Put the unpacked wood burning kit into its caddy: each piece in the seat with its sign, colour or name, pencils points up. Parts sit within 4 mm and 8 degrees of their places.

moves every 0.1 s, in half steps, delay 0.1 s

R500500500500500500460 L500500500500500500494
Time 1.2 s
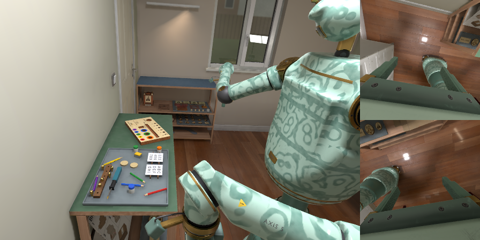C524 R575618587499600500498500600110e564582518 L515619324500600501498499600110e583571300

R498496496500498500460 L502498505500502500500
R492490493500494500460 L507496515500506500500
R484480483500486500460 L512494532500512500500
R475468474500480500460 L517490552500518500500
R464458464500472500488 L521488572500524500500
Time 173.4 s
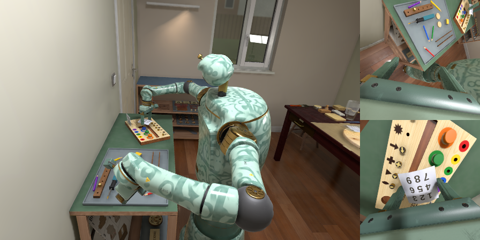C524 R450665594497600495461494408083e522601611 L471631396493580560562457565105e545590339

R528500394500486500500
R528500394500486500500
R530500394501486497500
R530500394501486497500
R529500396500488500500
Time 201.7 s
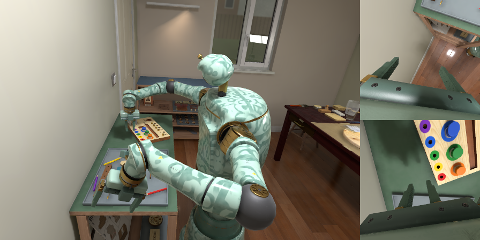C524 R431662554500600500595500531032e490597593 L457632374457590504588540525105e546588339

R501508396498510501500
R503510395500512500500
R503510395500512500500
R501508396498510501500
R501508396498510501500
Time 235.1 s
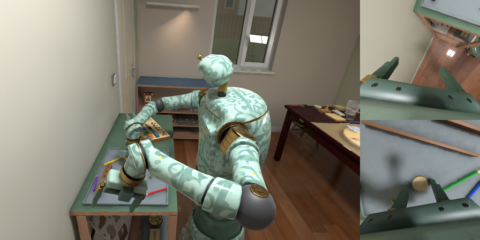C524 R448679494500600500549500413054e473617560 L457631374457590505588540525105e546588339

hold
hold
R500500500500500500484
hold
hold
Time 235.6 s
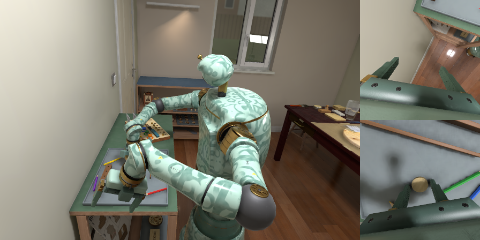C524 R448681493500600500549500413041e474617560 L457631374457590505588540525105e546588339

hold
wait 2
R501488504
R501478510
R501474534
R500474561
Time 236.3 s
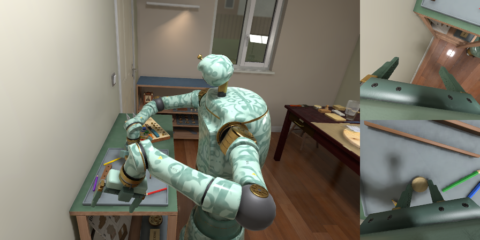C524 R448677497499600500549500413041e474615564 L457632374457590505588540525105e546588339

R501476587
R503482603
R502484607
R502484607
R502484607
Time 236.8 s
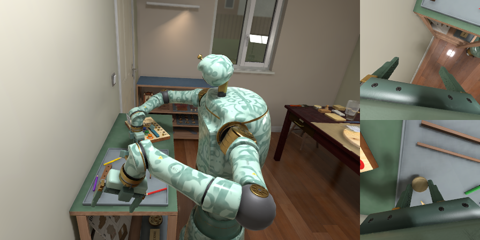C524 R448672521499600500549500413041e482610581 L457631374457590505588540525105e546588339

R502486607
R502486607
R500484608
R499484606
R502484607
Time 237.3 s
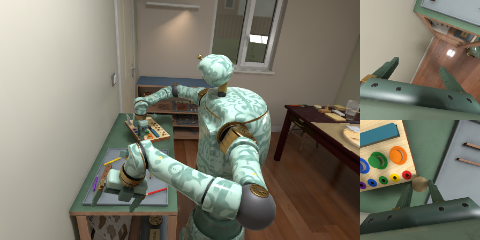C524 R449668551499600500549500413041e499604599 L457631374457590505588540525105e546588339

R502484607
R502484607502500499500
R502486607
R502486607
R500484608
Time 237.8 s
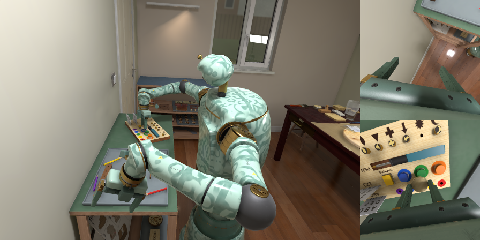C524 R449664583500600500549500413041e516599609 L457631374457590505588540525105e546588339

R502484607
R501484606
R499486606502500499500
R500492608
R502500607
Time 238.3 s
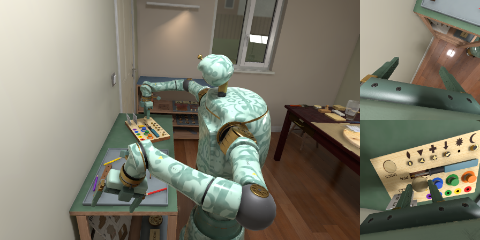C524 R450660610500600500550500413041e521597611 L457631374457590505588540525105e546588339

R503518599
R501538587
R500552559
R499556532
R500544513
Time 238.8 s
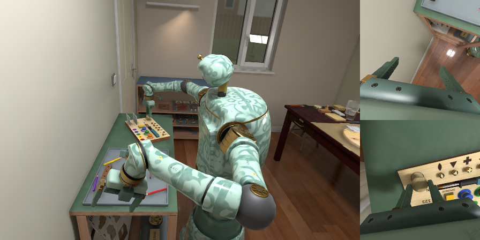C524 R450669633500600499549500413041e518600610 L457631374457590505588540525105e546588339

R501526504
R500512500
R500502500500500500500
R500500500
hold
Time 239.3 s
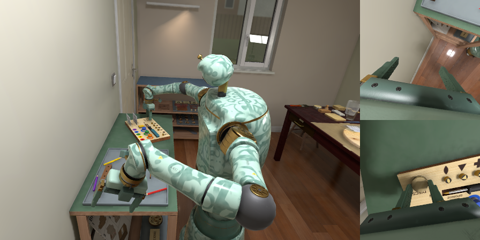C524 R450674634500600500549500413041e516602609 L457631374457590505588540525105e546588339

hold
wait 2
R500502500
R499506498
R499508498498500501500
R500508500
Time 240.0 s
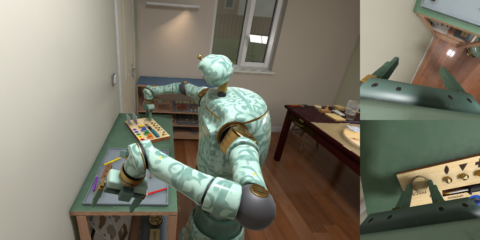C524 R450675633500600500549500413041e515602608 L457631374457590505588540525105e546588339

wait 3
R502500499500500500509
hold
R500498500
hold
hold
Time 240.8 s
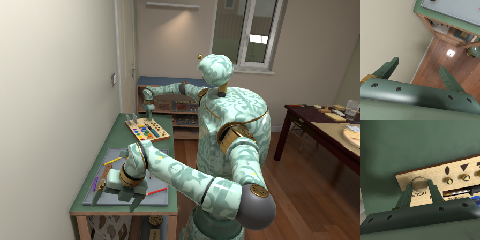C524 R450676634500600499549499413041e515603608 L457631374457590505588540525105e546588339

hold
hold
hold
R501488497500502500500
R500474494500504500476
R498466469499512498500
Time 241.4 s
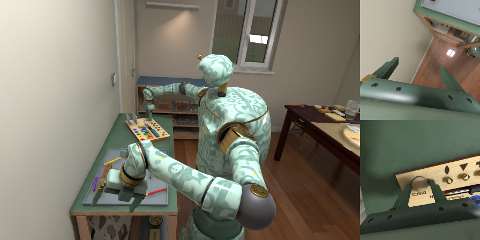C524 R450675633500600499549499413050e515602608 L457631374457590505588540525105e546588339

R492464441498522494500
R489474415495530493500
R485486397495534493500e488492496
R484494389495534491500
R483496387495534491500
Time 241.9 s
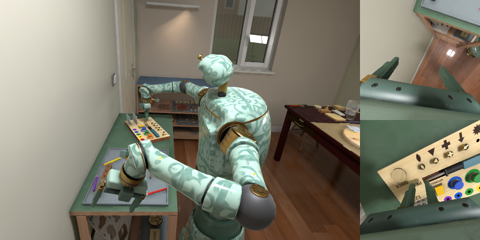C524 R447668615504600497529496404026e515600609 L457631374457590504588540525105e546588339

R486498388495534493500
R484498389494534494500
R484498389493534492500
R484496389495534491500
R484496389495534493500
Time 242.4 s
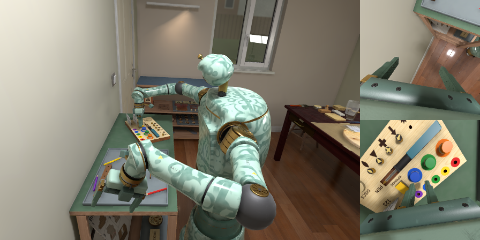C524 R442667585509599490496490401026e507602604 L457631374457590504588540525105e546588339

R484498389494534494500
R484498389494534494500
R483496387495534493500
R484496389495536491500
R484496389495536491500e454514455
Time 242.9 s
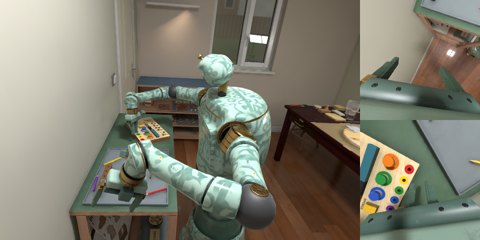C524 R437667554512598483464488408026e495607596 L457631374457590504588540525105e546588339

R482498390495534493500e455514452
R481496388494534494500 Le501496497
R481496388494534494500
R484496389495534493500
R484498389495534493500
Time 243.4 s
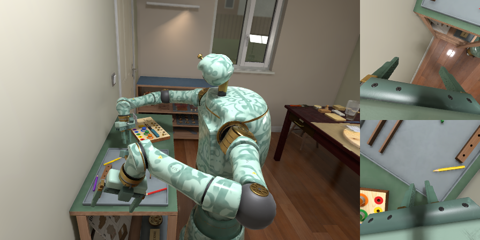C524 R432666520512596473432488427026e480612577 L457631374457590504588540525105e546588339

R480496390494534494500
R480496390494534494500
R482496390495536493500
R482496390495536493500
R482496390495534493500
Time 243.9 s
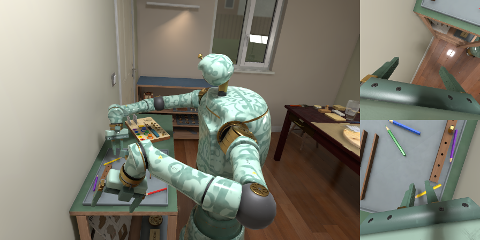C524 R426665489509594466412492454026e472616555 L457631374457590504588540525105e546588339

R482496390494534494500
R480496390494534496500
R481500392496534495500
R481504399496532495500
R483512417496528495500
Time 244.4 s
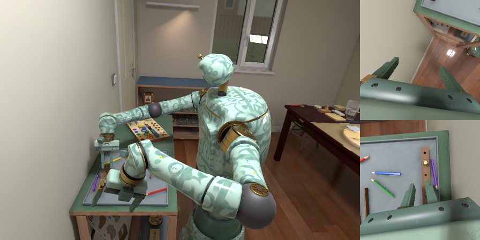C524 R421665458504592460401497485026e470616528 L457631374457590504588540525105e546588339

R487520439497522497500
R492522465497516499500
R495520487498510501500
R497512499
hold
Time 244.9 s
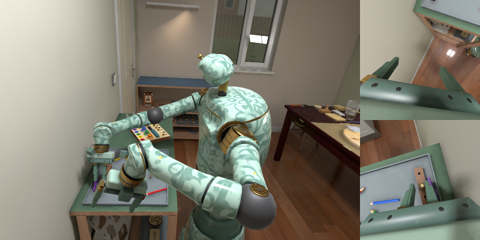C524 R419670446500591458400500500026e472617518 L457632374457590505588540525105e546588339

hold
hold
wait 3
R500506500
R498514501
R498518501
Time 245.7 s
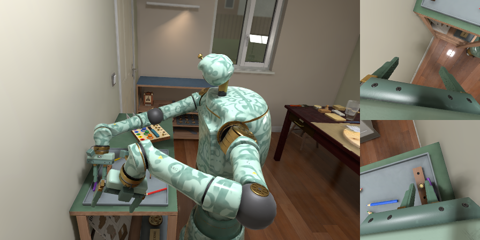C524 R418672446500591458400500500026e473618517 L457631374457590505588540525105e546588339

R500520500
R500518500
R500512500
hold
hold
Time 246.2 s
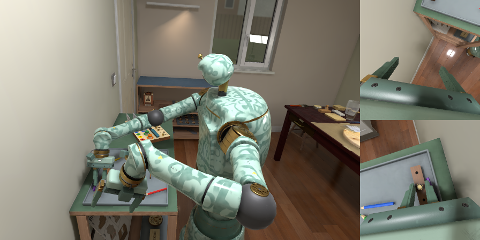C524 R418676446500591458400500500026e474619515 L457631374457590505588540525105e546588339

R502498499500500500487
hold
hold
hold
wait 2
R501490502
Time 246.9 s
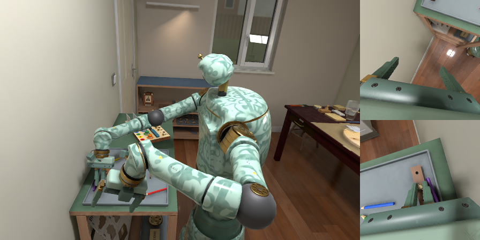C524 R418676446500591458400500500014e474619515 L457631374457590505588540525105e546588339

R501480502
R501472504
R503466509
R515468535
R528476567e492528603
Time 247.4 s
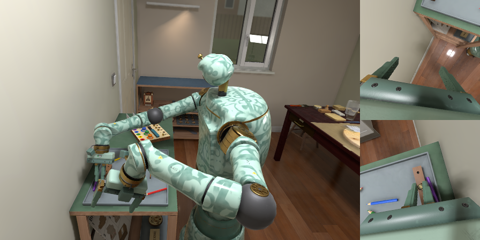C524 R419670448499591458400499500014e472618519 L457632374457590505588540525105e546588339

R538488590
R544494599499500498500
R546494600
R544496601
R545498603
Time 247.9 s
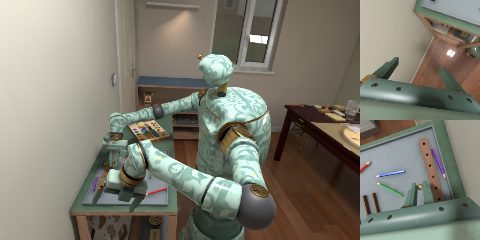C524 R430667473499591458400499501015e473624549 L457631374457590505588540525105e546588339

R545498603499500498500
R544498601
R544496601
R543498604
R543498604
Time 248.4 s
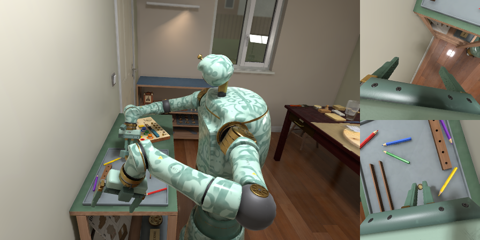C524 R441666501499591458400499501014e485625577 L457631374457590505588540525105e546588339

R542496602
R544496601
R544498601
R543498604
R543496604
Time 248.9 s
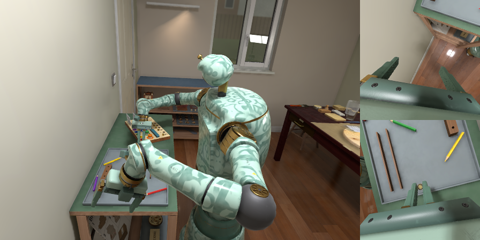C524 R455665531499591458400499501014e509616603 L457631374457590505588540525105e546588339

R542496602
R544496601
R544496601
R544498601
R542498600
